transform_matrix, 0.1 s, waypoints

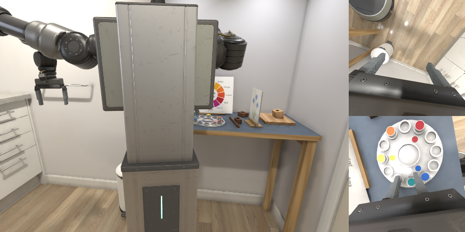R 465 -238 875, -9 -35 -93, -97 25 0, 35. L 343 533 974, 0 0 -100, 0 100 0, 110. Base. Camera -603 3 1170, 95 -9 -28, -9 -100 0
right matrix: -0.231 -0.969 -0.088 0.465 -0.902 0.248 -0.353 -0.238 0.364 -0.002 -0.931 0.875; gripper: 0.035
left matrix: -1.000 0.000 0.000 0.343 0.000 1.000 -0.002 0.533 0.000 -0.002 -1.000 0.974; gripper: 0.110
base: 0.000 0.000 0.000

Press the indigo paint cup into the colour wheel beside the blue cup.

right matrix: -0.223 -0.971 -0.090 0.481 -0.903 0.240 -0.355 -0.300 0.366 0.003 -0.931 0.915
left matrix: -1.000 0.000 0.000 0.343 0.000 1.000 -0.001 0.533 0.000 -0.001 -1.000 0.974
base: 0.000 0.000 0.001
